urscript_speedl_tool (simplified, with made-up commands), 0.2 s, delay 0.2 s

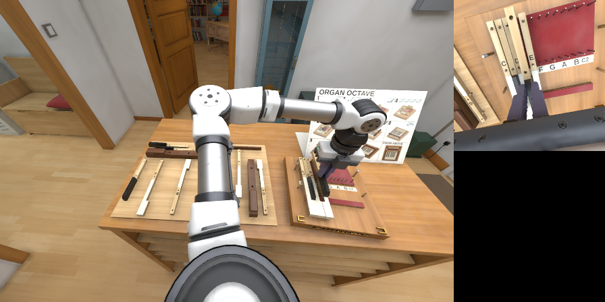R 324 446 333, 0 100 0, 99 0 -15, 9. Base. Camera 1459, 0 71 70, 100 0 0

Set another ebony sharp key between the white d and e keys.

speedl(in_tool([0.000, 0.000, 0.055, 0.00, 0.00, 0.00]), a=5)
rq_move(255)
set_base([0.000, 0.000, 0.00])
